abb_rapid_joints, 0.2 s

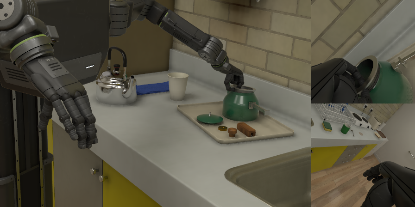R joints 27 90 -6 119 -98 76 -150, 446 -387 337, 0 0 -100, 100 0 0, 81, tips 13 -10 103, 18 89 104, 3 90 105, -11 90 102, -24 88 86. L joints 82 115 -113 95 39 -38 80, 247 721 102, 4 11 -99, -41 -91 -12, 0, tips 16 -31 90, 17 -43 92, 5 -38 53, -9 -36 47, -18 -35 43. Torso joints 848. Base. Camera 946 -929 626, -50 80 -31, 84 54 4
T_ROB_R: MoveAbsJ [27.4,89.7,-6.4,119.3,-98.2,76.3,-149.7], vmax, fine, tool0;
T_ROB_R: g_MoveTo 80.6;
T_ROB_R: Set_thumb [12.5,-10.4,103.3];
T_ROB_R: Set_index [17.7,89.0,104.3];
T_ROB_R: Set_middle [3.3,89.6,105.3];
T_ROB_R: Set_ring [-10.5,89.9,102.2];
T_ROB_R: Set_little [-23.7,87.8,85.8];
T_ROB_L: MoveAbsJ [81.8,115.1,-112.5,94.7,39.2,-38.2,80.3], vmax, fine, tool0;
T_ROB_L: g_MoveTo 0.0;
T_ROB_L: Set_thumb [15.6,-30.7,90.4];
T_ROB_L: Set_index [16.9,-42.6,91.9];
T_ROB_L: Set_middle [5.2,-38.2,52.6];
T_ROB_L: Set_ring [-8.9,-36.0,47.0];
T_ROB_L: Set_little [-18.3,-35.0,43.0];
Set_torso [848.2];
Set_base [0.0,0.0,0.0];

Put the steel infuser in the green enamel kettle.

T_ROB_R: MoveAbsJ [27.5,89.5,-6.4,119.3,-98.3,76.4,-149.7], vmax, fine, tool0;
T_ROB_L: MoveAbsJ [82.1,114.9,-113.2,94.6,38.6,-38.0,81.0], vmax, fine, tool0;
T_ROB_L: Set_thumb [15.6,-28.7,90.4];
T_ROB_L: Set_index [16.9,-44.6,91.9];
T_ROB_L: Set_middle [5.2,-38.3,52.6];
T_ROB_L: Set_ring [-9.1,-36.2,46.6];
T_ROB_L: Set_little [-18.0,-35.0,43.2];
Set_base [0.1,0.0,0.0];
